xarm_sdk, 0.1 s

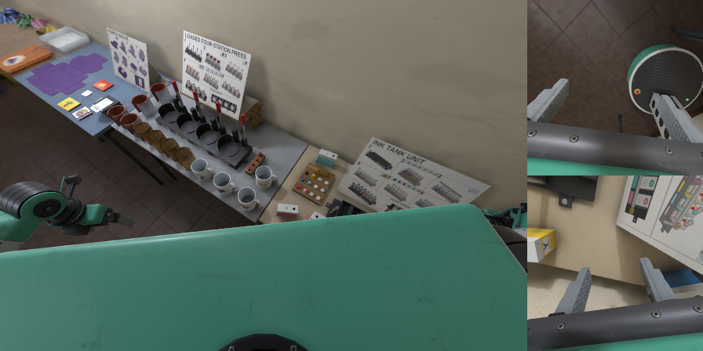R 172 -773 142, 0 1 -100, 97 -26 0, 60. L 299 457 272, 0 0 -100, 0 -100 0, 110. Base. Head -6 61. Camera 117 -7 828, 49 -5 -87, -11 -99 0
right.set_servo_cartesian([171.6, -773.4, 142.3, -179.8, -0.3, 75.1])
right.set_gripper_position(465)
left.set_servo_cartesian([299.0, 456.7, 272.2, 180.0, 0.1, 0.0])
left.set_gripper_position(850)
base.move(0.0, 0.0, 0.0)
head.move(-6.1, 60.6)

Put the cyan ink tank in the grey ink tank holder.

right.set_servo_cartesian([169.0, -776.4, 140.7, -179.3, -0.2, 52.1])
left.set_servo_cartesian([299.0, 456.5, 272.2, 180.0, 0.1, 0.0])
base.move(0.2, -0.1, 0.0)
head.move(-6.0, 60.6)
